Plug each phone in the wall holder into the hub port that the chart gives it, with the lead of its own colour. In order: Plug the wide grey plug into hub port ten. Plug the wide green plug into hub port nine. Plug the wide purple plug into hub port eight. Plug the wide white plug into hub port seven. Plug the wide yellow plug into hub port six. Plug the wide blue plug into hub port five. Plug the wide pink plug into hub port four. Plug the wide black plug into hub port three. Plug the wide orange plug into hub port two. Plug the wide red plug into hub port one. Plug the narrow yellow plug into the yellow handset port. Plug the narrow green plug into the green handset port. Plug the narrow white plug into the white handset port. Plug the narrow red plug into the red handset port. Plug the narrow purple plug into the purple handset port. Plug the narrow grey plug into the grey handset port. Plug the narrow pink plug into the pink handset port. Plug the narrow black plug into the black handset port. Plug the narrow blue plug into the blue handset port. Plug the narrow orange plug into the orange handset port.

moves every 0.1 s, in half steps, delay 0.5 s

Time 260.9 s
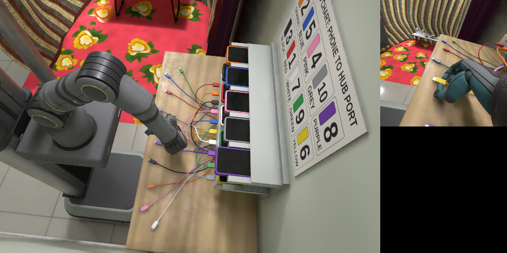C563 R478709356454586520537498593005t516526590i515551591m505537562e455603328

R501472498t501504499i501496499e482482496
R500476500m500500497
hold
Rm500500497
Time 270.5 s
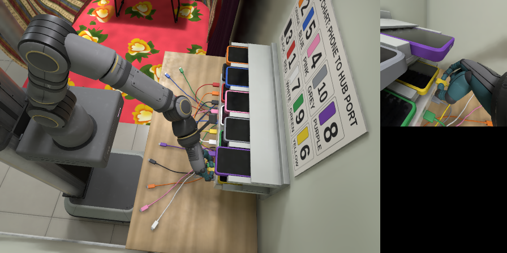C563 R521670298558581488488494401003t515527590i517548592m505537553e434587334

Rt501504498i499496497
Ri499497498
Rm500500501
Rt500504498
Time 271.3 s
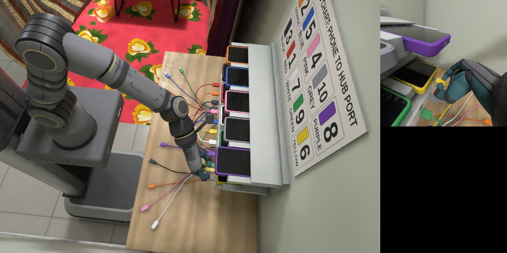C563 R519671299558580488488494401004t516527591i515548592m505537553e433586334

R504502495506486494500
R501502496504492495500
hold
hold
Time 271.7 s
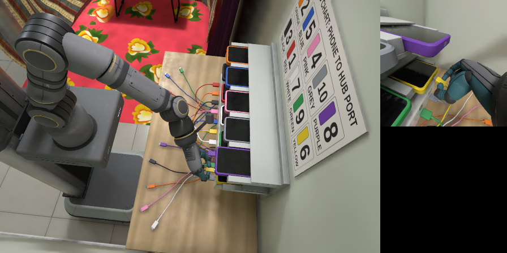C563 R519671298558580489488495401004t516527591i515548592m505537554e433586334

hold
R502504501
R504508501
R504508501
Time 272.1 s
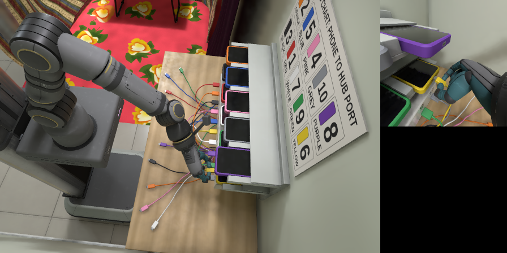C563 R520671298561579495495498400004t516527590i515548592m505537554e431586334

R502506501
hold
hold
hold
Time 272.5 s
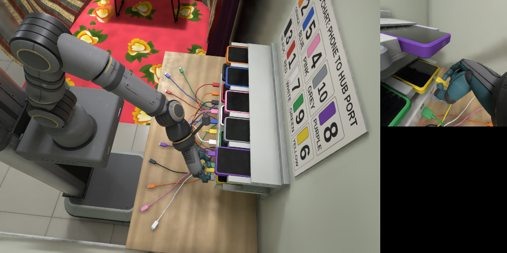C563 R520672298562579495495498400004t516527590i515548592m505537554e431586334

R503504499496498505500
R503506499491498508500
R503506499491498508500
hold
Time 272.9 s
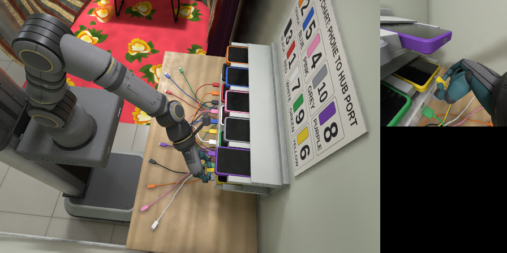C563 R520673299562579495495498400004t516527590i515549592m505537554e432586334

hold
hold
hold
R503504497
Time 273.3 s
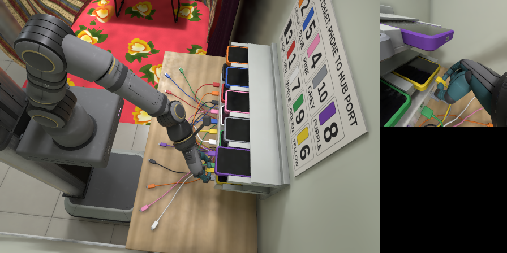C563 R520673299560580494496495400004t516527590i515549592m505537554e433586334

R506506496
R508506494
R510502497
R507496498
R504492499
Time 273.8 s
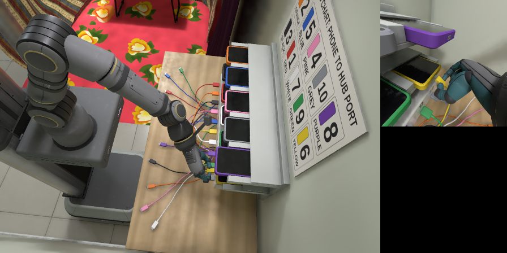C563 R520674298559581493496494400004t516527590i515549592m505537554e434587334

R504488499
R504486499
R503486499
R503488497i501495498
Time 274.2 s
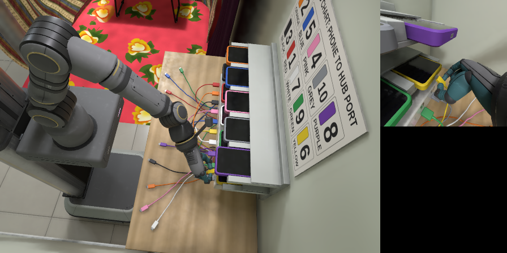C563 R521674298559581493496494400004t516527590i515548592m505537554e435587334

R504490499t501505498i501495497
R504492499t501506498i501494497m500500499
Ri501493496
Rt502508497
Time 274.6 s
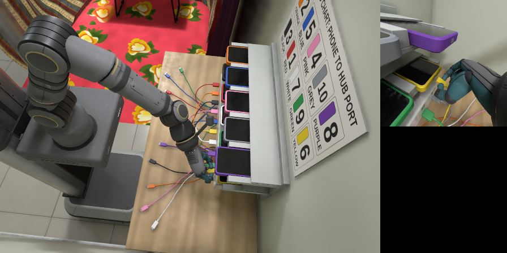C563 R522673298559581493496494400004t515527590i515549592m505537554e434587334

hold
hold
R504498499t503513494i503488493
R506496500t503517491i503484490
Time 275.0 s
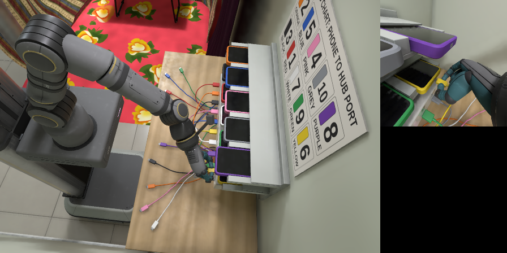C563 R522671298559581493496494400004t515527590i515548592m505537554e433587334

R508496501i504484489
R512498502t504518490
R515500501
R515500499
R517500500
R516500501
R515502501
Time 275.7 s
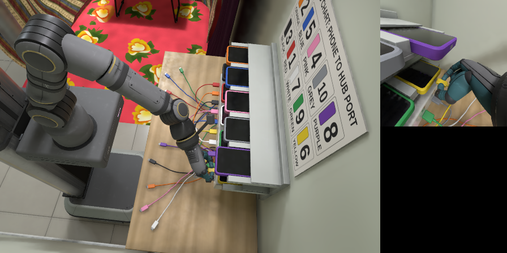C563 R522671298559581492496494400003t515527590i515548592m505537553e433587334

hold
hold
hold
hold
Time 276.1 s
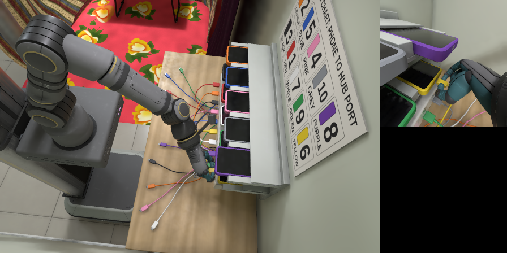C563 R523670298559581492496494400003t515527590i515548592m505537553e434587334

hold
hold
hold
hold
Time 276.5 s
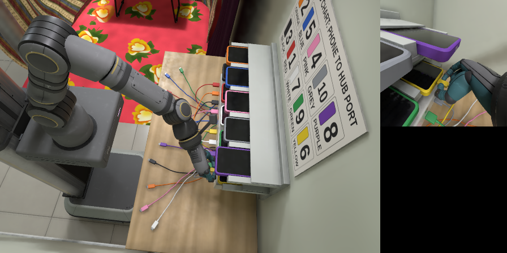C563 R524671298559581492496494400003t515527590i515548592m505537553e435587334

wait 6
R507500498t504519490i504484490
R508500496i504483489
R508500494t504519489
hold
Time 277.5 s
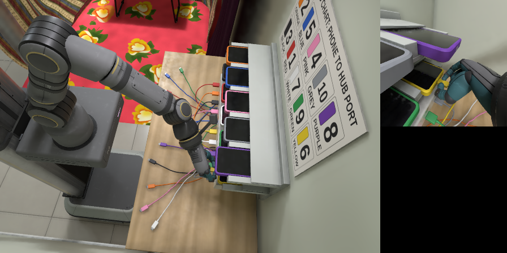C563 R524671298559581492496494400002t515528590i516547591m505537553e435587334

R510500497
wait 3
R504502499t503516492i503487492
R501502498t501506498i501495498
Rt500499500i500501500
R501498498t500498500
R501494498t500498500i500502500
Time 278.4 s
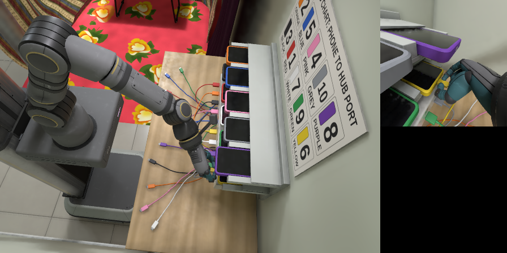C563 R524671298559581492496494400002t515527590i515547591m505537553e435587334

R498488499t500498500i500502500
R492484499t500495500i499507500m500500501
R482478502t499495500m500499505
R468474514498498499500t499499500m500499506
R455472531493494496500m500499506
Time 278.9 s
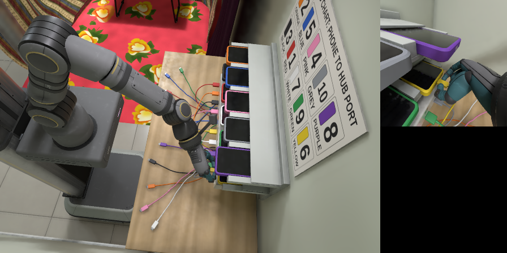C563 R524671298559581492496494400005t515526591i515549592m505537553e434587334

R461486557480484485500m500500505
R479504579467474474500
R498524603459466465500
R508534617456458457500
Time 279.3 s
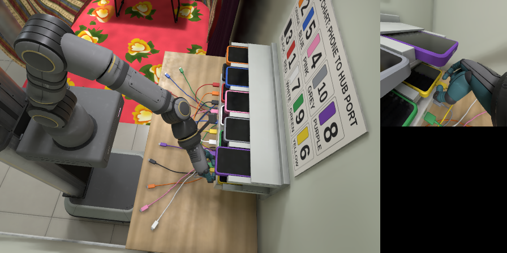C563 R523668298559581493496494400012t515521591i515554592m505537554e432586334

R509540626459454452500m500500501
R503540632463448449500
R497542638471444450500
R489542642476440454500
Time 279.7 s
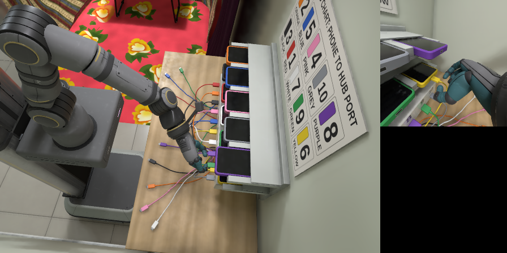C563 R517665306564576489502484401011t514522591i514556592m505536561e426584336

R484540645483436463500
R480536645489432471500
R480532645494430485500
R478528643496428499500
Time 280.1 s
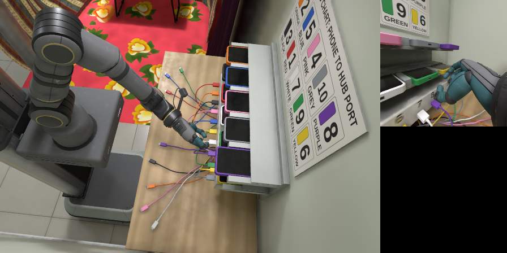C563 R519671325583555491518458411011t514523591i514556592m505536562e438589341

R480524637497428516500
R480520631495428528500
R480516620489432538500
R480514614483434543500
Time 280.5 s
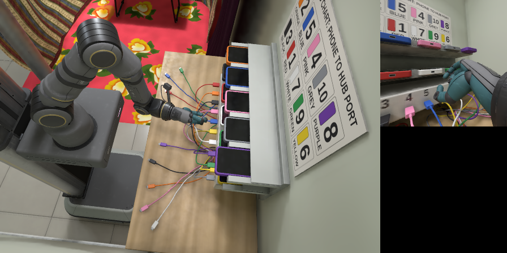C563 R518676350592535516535442427011t514523591i514556592m505536562e452601350

R481512605477438547500
R481514599473440548500
R476516593467442546500
R473518590464442545500
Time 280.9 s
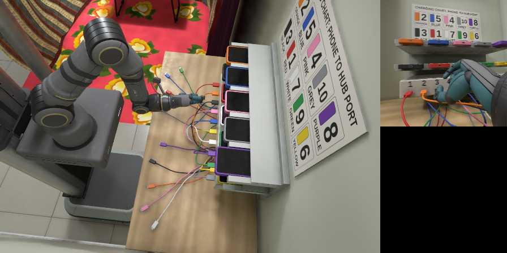C563 R514681375577539551564443448011t514523591i514556592m505536562e452602354

R466524586458444543500
R464530581457448540500
R458546574459456532500
R456562565469466523500
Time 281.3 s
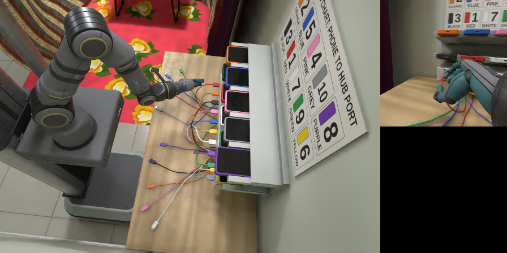C563 R510684395542560568590460481011t514523591i514556592m505536562e445595352

R463570551481480512500
R474566533
R488544517
R496522505
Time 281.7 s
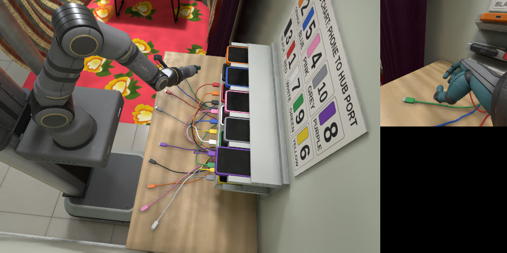C563 R503689410502579561597484518011t514523591i514556592m505536562e442593350

R500506500500500500500
hold
hold
R500506513
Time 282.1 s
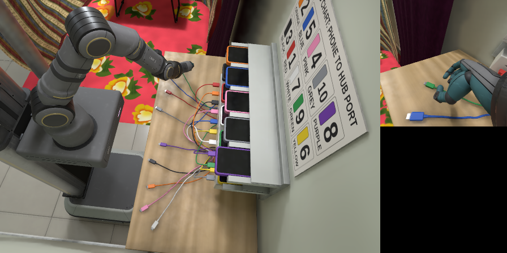C563 R497700419485586548594498533011t514523591i514556592m505536562e446598355

R500514525500502500500
R500528530
R501534522
R501534511500502500500
R501526504
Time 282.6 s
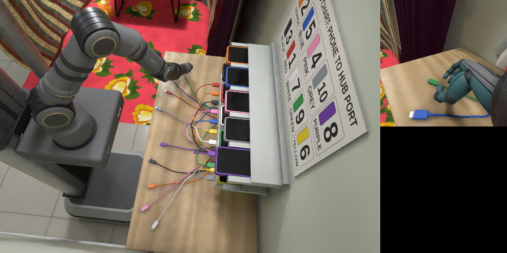C563 R496703420485587548594498534011t514523591i514556592m505536562e448599357

hold
hold
hold
hold
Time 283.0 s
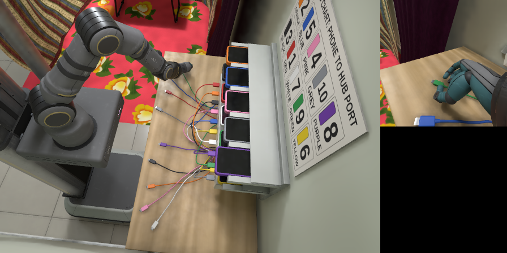C563 R496707424485587548594498533011t514523591i514556592m505536562e449602361

hold
R501506498t500504501i501495500
hold
R501504498
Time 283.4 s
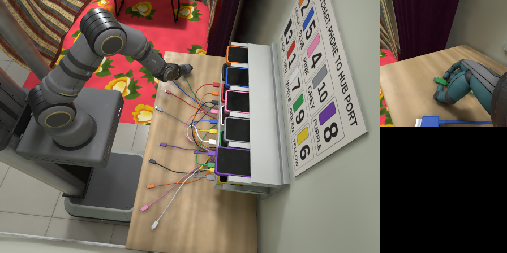C563 R496709425486587548595498532011t515523590i514556591m505536562e450604363

R500500500t499503500i500495500
R500494500i500495500
R500488500t499502500i500495500
R501480498t499499499i500499499
R501474498t500502498i501497497m500500498
R501472498i500498498m500500497
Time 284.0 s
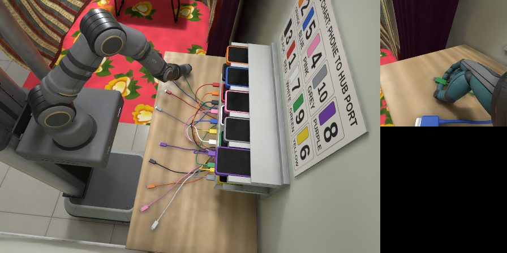C563 R496709425486587548595498532006t516525590i515552592m505536562e450604363

R501474498t501504499i501497499
R501480498m500500497
R501488498m500500497
hold
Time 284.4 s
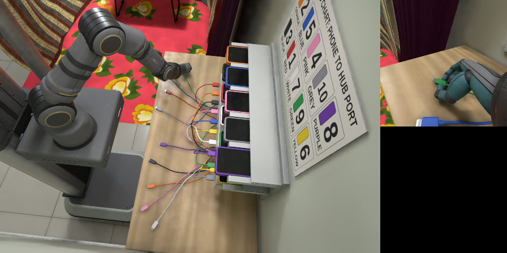C563 R496708425486587548595498532004t515526590i515549592m505536562e449603362

Ri500496498m500500497
hold
hold
hold
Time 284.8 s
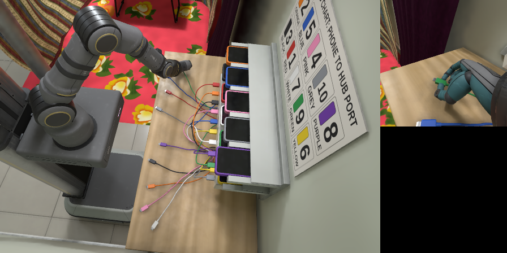C563 R496704425486587548595498532003t515527590i516549592m505536559e447601361

R504476495
R506454489503502499500
R510434476511516493500
R513430462522532484500
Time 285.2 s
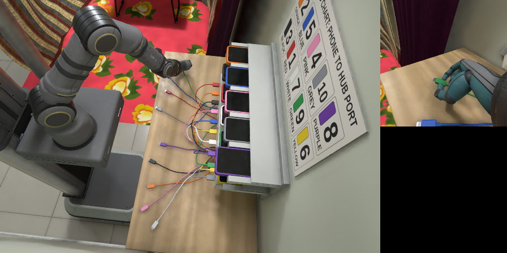C563 R496704425486587548595498532003t515527590i515548591m505536556e447601360

R518438449529546476500
R521448438533554471500t501504498i501496498m500501499
R520460429530556468500t501505498i501495498
R518468422529558466500t500506498i501494498m500501498
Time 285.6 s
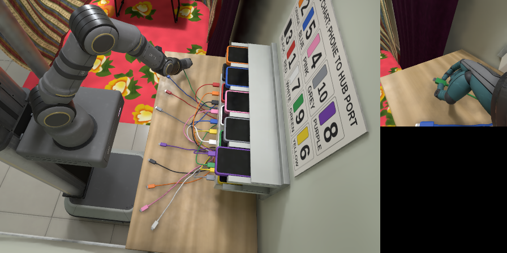C563 R497699424486586549595497531003t515527590i515548591m505536555e446599359

R516476417525560464500t500507498i501493497e490508530
R515482412521562465500t500508497i501493496
R513488407516564465500
R513490401513566469500
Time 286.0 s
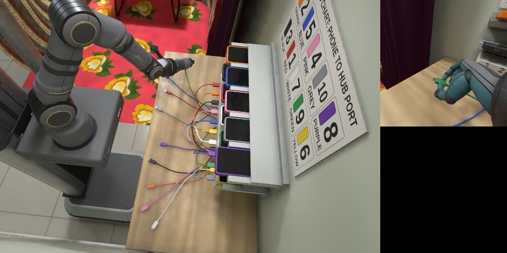C563 R500689417511577562598482505003t516527590i515548591m505537555e438593359

R513492395510568472500
R512492390508570477500
R514492384505572485500
R516490379504574493500
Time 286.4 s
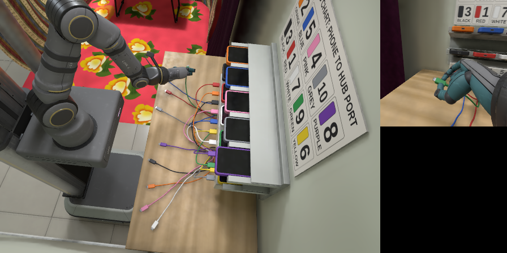C563 R504684404546563562589465470003t515527590i515548592m505537553e435593362

R518486375507572504500
R518482373513572513500
R520478376517568523500
R519476377522564529500
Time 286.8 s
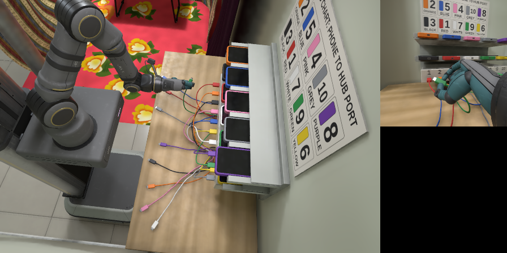C563 R506682386575551542565455438003t515527590i515548592m505537553e437597367

R520474380527560533500
R519474384533556534500
R519472388537554534500
R519472390540550533500
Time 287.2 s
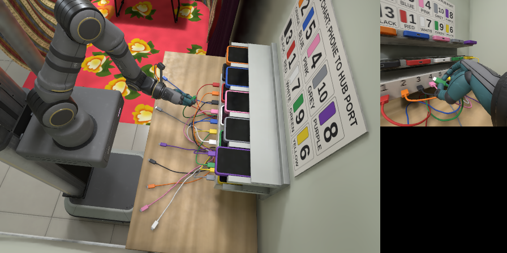C563 R509680364585551511535460416003t515527590i515548591m505537553e438596364

R526472395537544528500
R532474401533536522500
R542482426521524513500t501507497i501494497
R547488451i501495498m500500499
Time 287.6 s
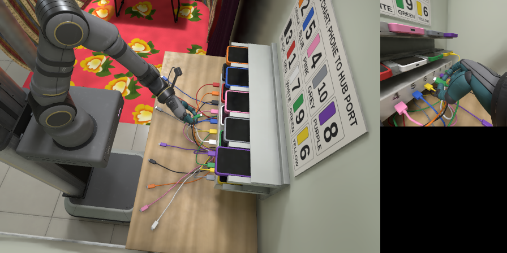C563 R511676344575566492509478403003t515527590i515548591m505537553e434589354

R536494476t501506497
hold
R506498496t501507497i501494497
Rt501505498i501496498
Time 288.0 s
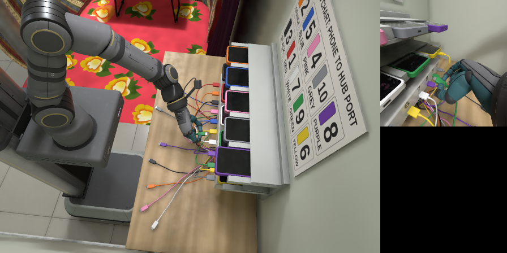C563 R515672327562578490486499401003t515527590i515548591m505537553e430586345

R501500498t500504499i500497499m500500501
hold
Rm500500502
Rt500504498
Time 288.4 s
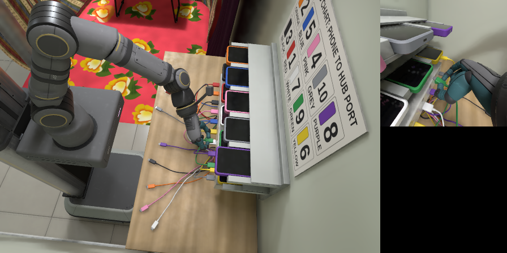C563 R520671322560579490483501401003t516527590i515548592m505537552e433587344

hold
hold
R505502498499496502500
R510504497497492503500
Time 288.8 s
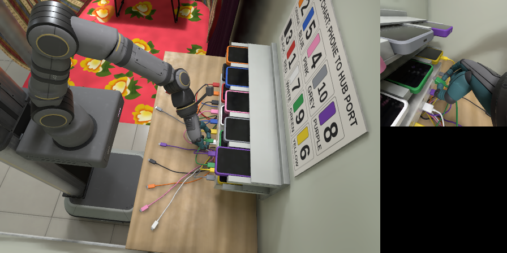C563 R520671322560579490483501401004t516527591i515548592m505537553e433587344

R514506496496490505500
R516506497496490505500
hold
hold
hold
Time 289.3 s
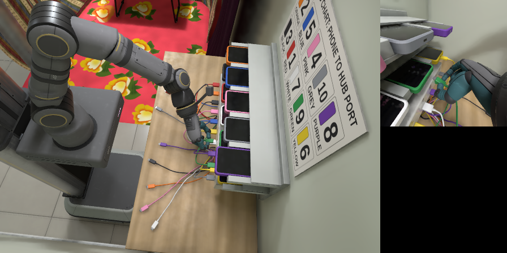C563 R520672322560579490483501401004t516527591i515548592m505537554e434587344

hold
hold
hold
R503500499
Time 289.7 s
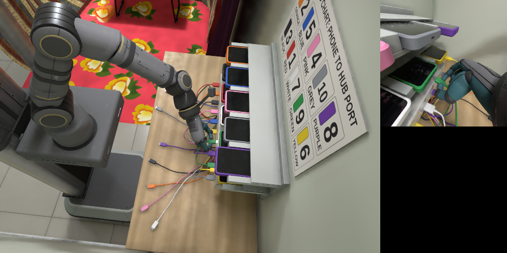C563 R522673322559581492489498401004t516527591i515548592m505537554e435588344

R506500500
R509502499
R509500499
R507496498
R507490498
R508488496i501496497
R508488496t501505498i501495497m500500499
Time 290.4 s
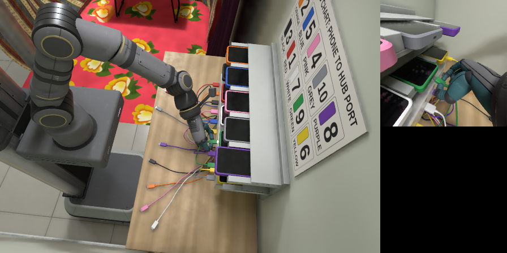C563 R523673322559581492489498401004t516527591i515548592m505537554e435588344

Rt501506498i501494497
R507494498t502507497i501494497
Rt502508497i501493497
Ri501493496
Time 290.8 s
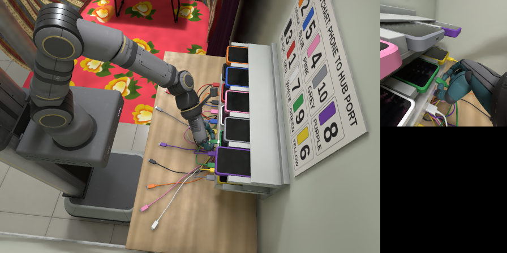C563 R523672322559581492489498401004t515527590i515548592m505537554e436588344

hold
hold
R505498498t503513494i503489493
Rt503517491i503485490
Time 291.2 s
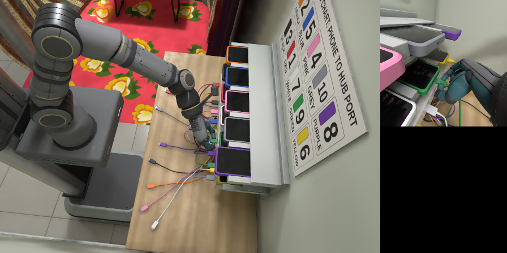C563 R524671322559581492489498401004t515527590i515548592m505537553e436588344

R509498499
R511498499t503518490i504484489
R515498499
R516500497
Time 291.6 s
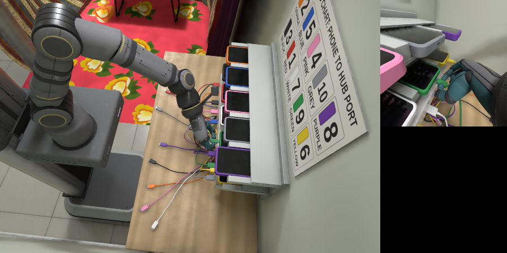C563 R524671322559581492489498401004t515527590i515548592m505537553e436588344

R516500497
R516500497
R513500498
hold
